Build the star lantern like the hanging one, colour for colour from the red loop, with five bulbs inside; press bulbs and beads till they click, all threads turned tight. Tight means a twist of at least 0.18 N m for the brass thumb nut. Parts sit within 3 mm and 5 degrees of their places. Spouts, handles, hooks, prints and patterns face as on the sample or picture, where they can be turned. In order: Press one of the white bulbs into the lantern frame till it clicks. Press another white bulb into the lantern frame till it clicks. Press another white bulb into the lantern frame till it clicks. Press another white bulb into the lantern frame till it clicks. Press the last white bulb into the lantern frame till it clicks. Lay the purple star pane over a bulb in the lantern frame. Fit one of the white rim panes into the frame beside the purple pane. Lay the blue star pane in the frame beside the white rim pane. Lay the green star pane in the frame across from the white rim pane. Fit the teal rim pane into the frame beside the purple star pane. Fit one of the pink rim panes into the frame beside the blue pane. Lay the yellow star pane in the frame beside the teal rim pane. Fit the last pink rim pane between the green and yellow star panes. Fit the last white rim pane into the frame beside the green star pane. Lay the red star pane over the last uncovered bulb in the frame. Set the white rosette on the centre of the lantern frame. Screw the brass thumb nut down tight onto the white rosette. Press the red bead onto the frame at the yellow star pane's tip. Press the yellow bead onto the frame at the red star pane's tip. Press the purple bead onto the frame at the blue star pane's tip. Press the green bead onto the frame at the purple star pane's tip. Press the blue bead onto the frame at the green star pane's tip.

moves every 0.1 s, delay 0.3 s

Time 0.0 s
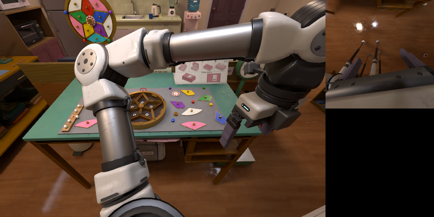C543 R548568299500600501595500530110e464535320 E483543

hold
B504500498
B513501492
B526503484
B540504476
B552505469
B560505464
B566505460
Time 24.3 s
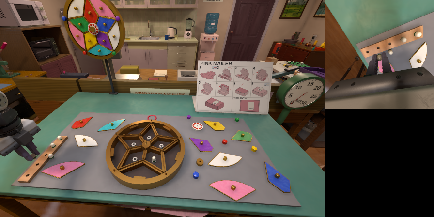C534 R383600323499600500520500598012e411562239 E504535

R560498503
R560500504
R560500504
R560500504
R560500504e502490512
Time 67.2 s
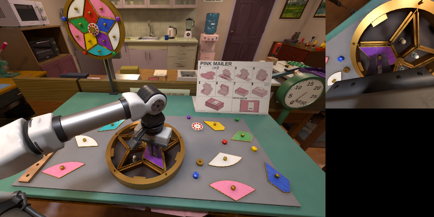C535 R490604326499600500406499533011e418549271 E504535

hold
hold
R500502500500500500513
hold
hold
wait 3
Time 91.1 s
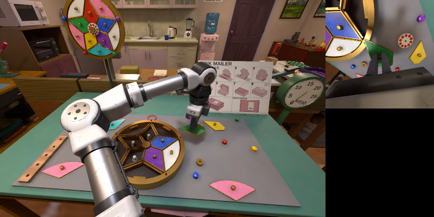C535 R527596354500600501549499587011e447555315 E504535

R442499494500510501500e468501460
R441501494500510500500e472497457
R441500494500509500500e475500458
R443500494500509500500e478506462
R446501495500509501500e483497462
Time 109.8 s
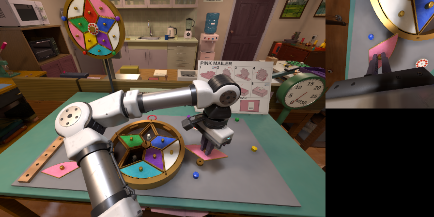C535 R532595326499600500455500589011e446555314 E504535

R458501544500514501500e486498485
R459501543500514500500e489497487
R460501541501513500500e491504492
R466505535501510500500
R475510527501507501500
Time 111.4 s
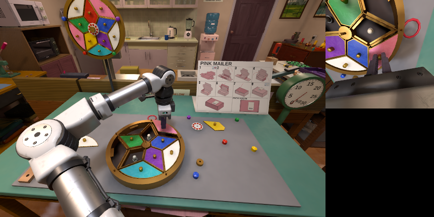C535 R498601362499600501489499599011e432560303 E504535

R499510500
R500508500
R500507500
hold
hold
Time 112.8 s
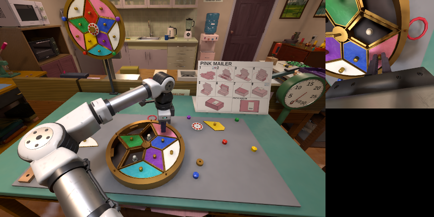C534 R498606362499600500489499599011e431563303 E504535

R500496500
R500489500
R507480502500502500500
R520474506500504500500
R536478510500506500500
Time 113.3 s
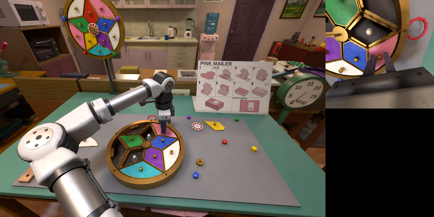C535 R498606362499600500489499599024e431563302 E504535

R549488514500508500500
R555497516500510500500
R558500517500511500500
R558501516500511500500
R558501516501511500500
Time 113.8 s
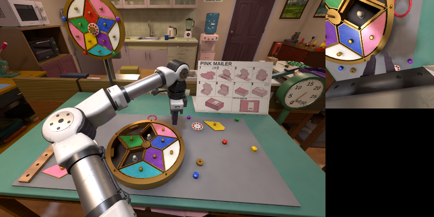C534 R513596366499600500499500600024e441557311 E504535

R558501516501511499500
R558501517500510499500
R557504517500510500500
R555510516501511500500
R546517513501510500500
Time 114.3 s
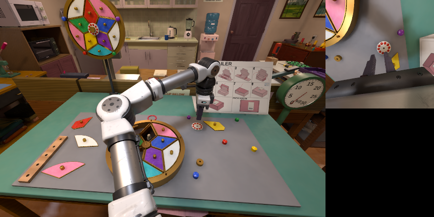C535 R543597374500600501518500598024e465556326 E504535

R531525509501507499500
R517526505500504499500
R506520502
R501511501
R500505500501500500500
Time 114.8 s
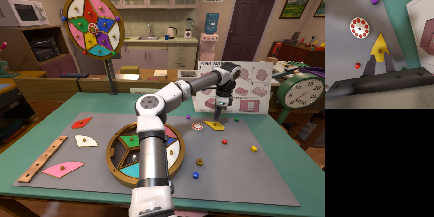C535 R564603381499600501532500595024e489560333 E504535

hold
hold
R499500500
hold
hold
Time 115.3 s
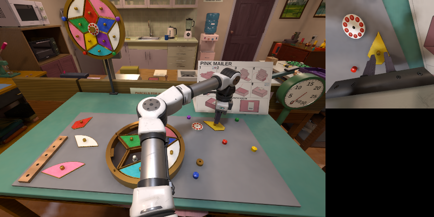C535 R566609381500600501534499594024e489563334 E504535

R499506499
R497512498
R497514498
R499511499
R500507500
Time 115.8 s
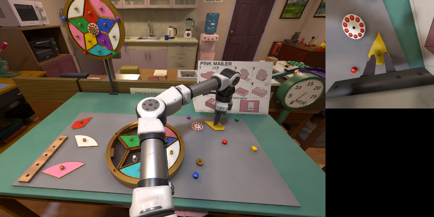C534 R566609381500600501534499594024e489563334 E504535

R500504500
hold
hold
R500500500500500500476
hold
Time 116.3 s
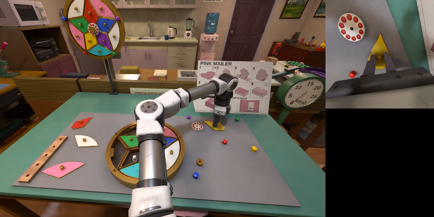C535 R565614381500600501534499594024e487565334 E504535

hold
hold
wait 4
R500492500
R499483500
R495470497
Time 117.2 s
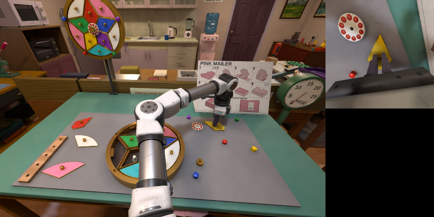C535 R565614381500600501534499594011e487565334 E504535

R488463493500498500500
R477464487500492500500
R466473483500486500500
R460483479499482500500
R458491477499481500500
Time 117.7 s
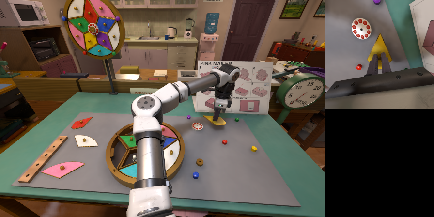C535 R563604379500600501533499594011e486560332 E504535

R457496475499480500500
R456499475499480500500e455499480
R456500475499479500500e456500478
R456500476499479500500
R456500476499479500500
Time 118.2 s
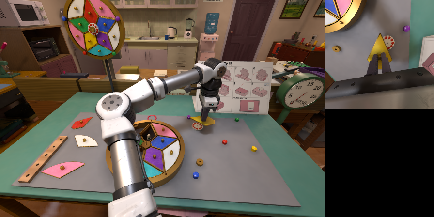C535 R542596368500600501501499600011e465554325 E504535

R456500476499480500500
R457500476499480501500
R457500476500480501500
R457499476500480500500
R456499476500480500500
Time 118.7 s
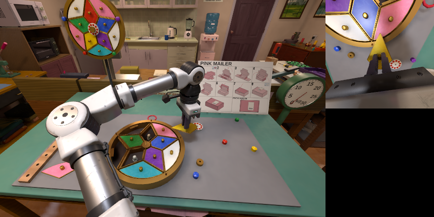C535 R519596355500600501465499594011e444554312 E504535

R456500476499479500500
R457500475499479500500
R457500476499480500500
R456500476500480501500
R456500476500480501500
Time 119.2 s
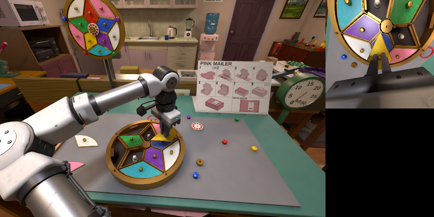C535 R497596343499600500434499575011e427553292 E504535

R458501476500481500500
R463505479499485500500
R470509484499490500500
R482511491
R493511496
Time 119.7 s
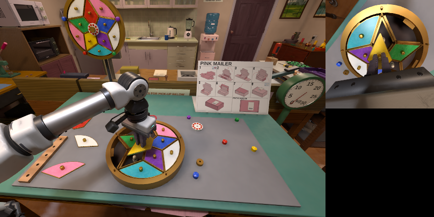C534 R476596331499600501413499549011e416554268 E504535

R499508499
hold
hold
hold
R500505500
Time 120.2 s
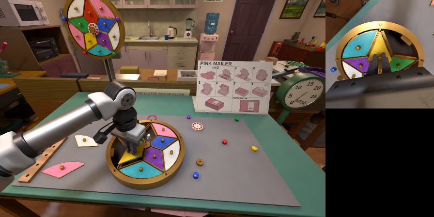C535 R469601327499600500410499544011e413557258 E504535

R500510500
R500512499
R500510499
R500508500
R500507501
hold
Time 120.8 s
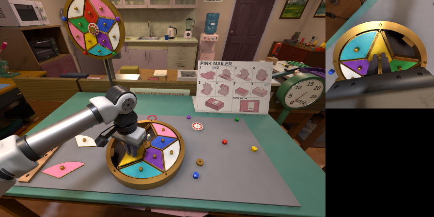C535 R469604327499600500410499544011e412559258 E504535

hold
R500501500500500500513
hold
hold
hold
R500499500
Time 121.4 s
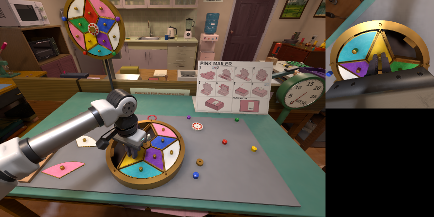C534 R469606327499600500410499544011e412560258 E504535

R500493500
R498486500
R488478499500502500500
R475475497500506500500e500490480
R460482495500510500500e499492469
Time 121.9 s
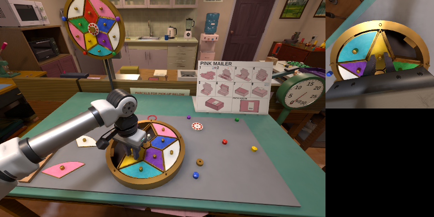C535 R469606327499600500410499544024e412560258 E504535

R449493494500513500500e498500465
R443499494500514500500e500498464
R443501494500514500500e500501468
R443500493500514501500e502497472
R443501493500514501500e503497476
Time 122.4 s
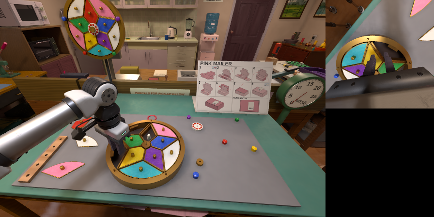C534 R455597326499600500416499555024e412556248 E504535

R443501494500514501500e502500481
R444502494500515500500
R446508494500515500500e500505489
R451515494500514500500e502499490
R464521495500511501500
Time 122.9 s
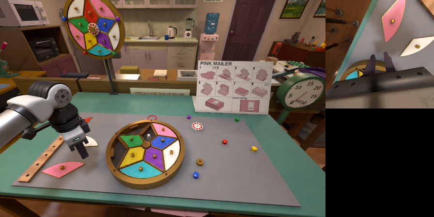C534 R426597322499600500432499573024e413556234 E504535

R479524498500508501500
R491521500
R498515500
R500508500
hold
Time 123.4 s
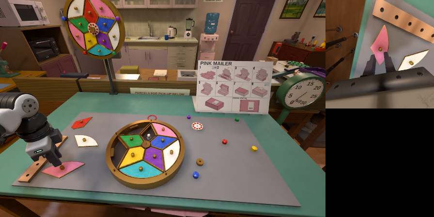C534 R405604320499600500449500586024e412559230 E504535

R500501500
hold
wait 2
R500506500
R500512500
R500514500
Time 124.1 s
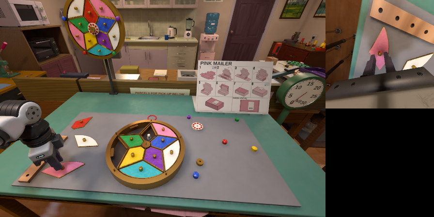C535 R404609320499600500450500586024e412562230 E504535

R500511500
R500506500
R500503500
hold
R500500500500500500476
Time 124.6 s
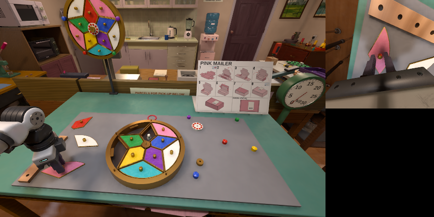C535 R404613320499600500450500586024e412564230 E504535

R500500500
hold
hold
hold
hold
hold
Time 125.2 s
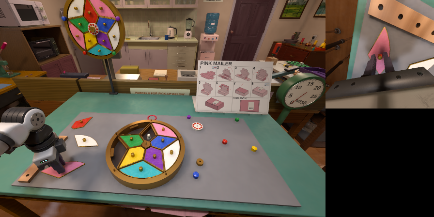C535 R404614320499600500450500586014e411564230 E504535

hold
R500494500
R500487500
R501481500
R502480501
R504480501500499500500
R507480502500497500500
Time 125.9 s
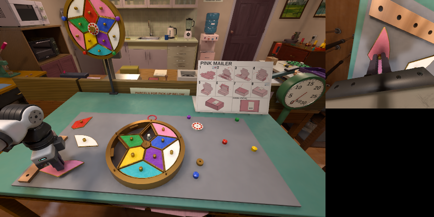C535 R404611320499600500450500586011e412563230 E504535

R510481503500492500500
R513483504500486500500
R516486505500482500500
R518489505500480500500
R519491505500480500500
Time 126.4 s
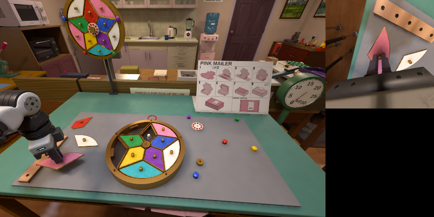C535 R408601321499600500443500582011e413558231 E504535

R519493505500480499500
R520495506500480499500
R520496506500480500500
R521497506500480500500
R521498506500480500500
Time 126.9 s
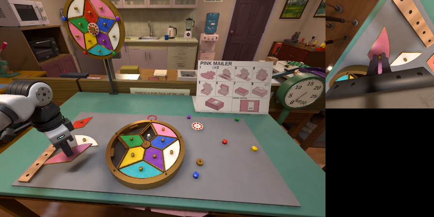C535 R417596323499600500419499558011e414551233 E504535

R521500506500480500500e498502508
R521500506500480500500e497505509
R521500506501480499500e499500509
R521499506500480500500e502493509
R521500506500480500500e499501511
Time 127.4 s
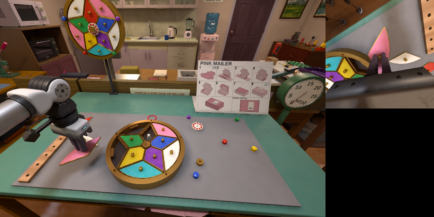C534 R426595326499600499405499530011e416547237 E504535

R521500506500479500500e498505512
R521500506500479500500
R521500506500480500500
R521500506500480500500e499501513
R520500506500480500500e497506514
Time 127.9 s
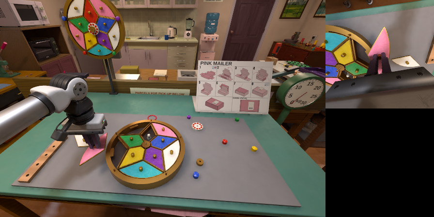C535 R437595329499600500400499495011e415547242 E504535

R520501506500480499500e499502513
R520502506500481500500e501500513
R520505506500485500500e498508515
R518508505500491500500e497510514
R511510503500496500500
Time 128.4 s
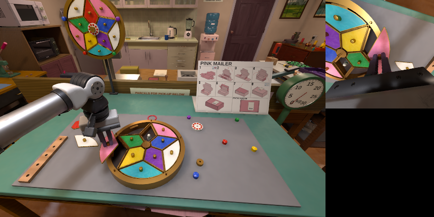C535 R447596332499600500408499461011e415547248 E504535

R505511501
R501507501
R500503500
R500501500
hold
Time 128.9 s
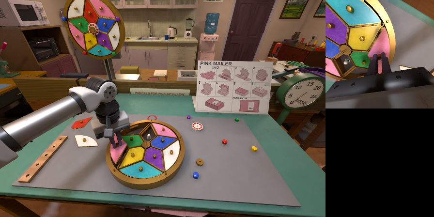C534 R454600334499600500415499447011e414550253 E504535

hold
hold
R499505500
R499510499
R499511499
R500509500
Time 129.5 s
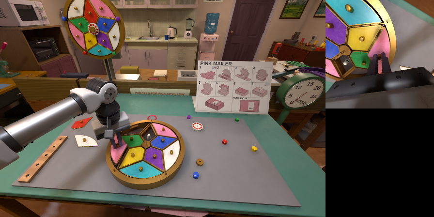C535 R454601334499600500415499447011e414550254 E504535

R500508500
R500507500
R500504500
hold
hold
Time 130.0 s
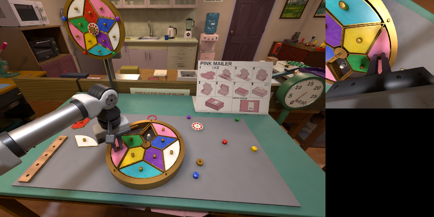C535 R454605334499600500415499447011e414552253 E504535

R500501500500500500513
hold
hold
hold
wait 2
R500497500
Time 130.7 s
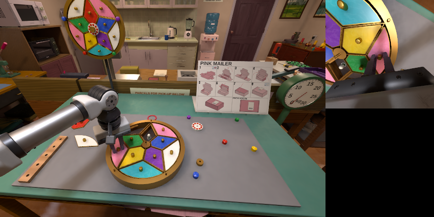C535 R454606334499600500415499447024e413552253 E504535

R500491500
R495483502500501500500
R487475505500503500500
R474477511500505500500
R462486516500508500500
R453496521500511500500
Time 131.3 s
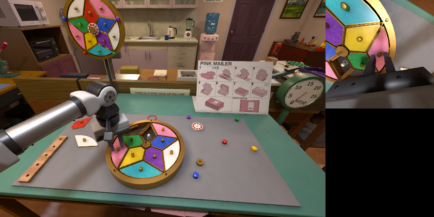C535 R453602335499600500415499448024e414551253 E504535

R450500522500512500500
R449502521500511500500
R449502521501511501500
R451507521501511501500
R454513519500512501500
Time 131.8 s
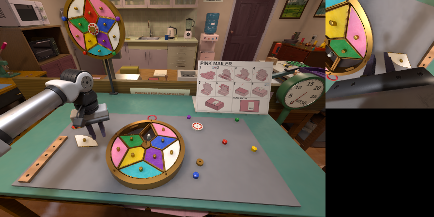C535 R435597342500600500408499461024e414553256 E504535

R464520515500510501500
R477524510500507501500
R489523505
R496517502501502500500
R499510501
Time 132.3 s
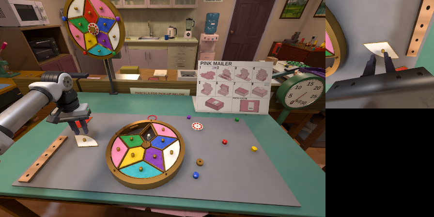C535 R411602352499600500402499480024e413558263 E504535

R500504500
R500502500
hold
R500500500
hold
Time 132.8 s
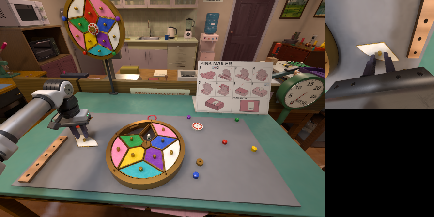C534 R409608353499600500402499483024e412563263 E504535

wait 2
R500506500
R499512501
R499515501
R500512501
R500507500
hold
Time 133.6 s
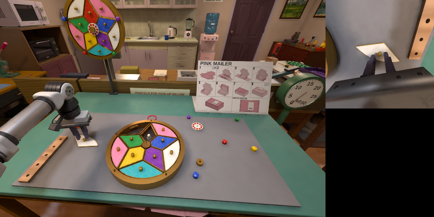C534 R409611353499600500402499483024e412564263 E504535

hold
R500500500500499500476
hold
hold
hold
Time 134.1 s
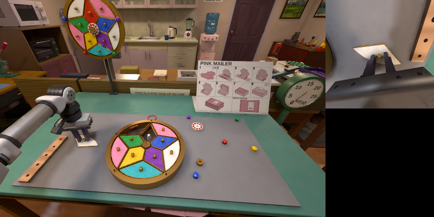C535 R409614354499600500402499483024e412565263 E504535

hold
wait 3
R500493500
R500485500
R503474500
R508469501
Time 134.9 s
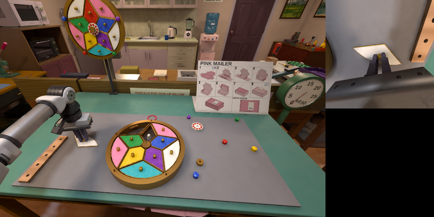C535 R409614354499600500402499482011e412565263 E504535

R516468503500495500500
R523473504499490500500
R530480506500485500500
R534486506500482500500
R535491506500480500500
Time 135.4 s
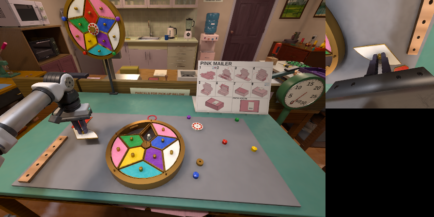C534 R412602354499600500402499480011e413559264 E504535

R537495507500480500500
R537498507500480500500
R537500507500480499500e505496512
R537500506500480499500
R537500506500480500500
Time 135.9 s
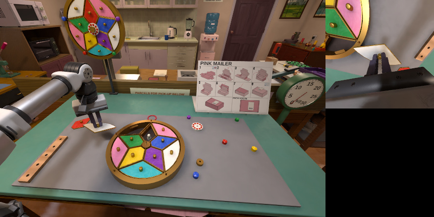C535 R430595358499600500415499448011e416552268 E504535

R537499507500480500500
R537500507500480500500
R537501507500481499500
R537501506500482500500
R534505506500486500500e505508518
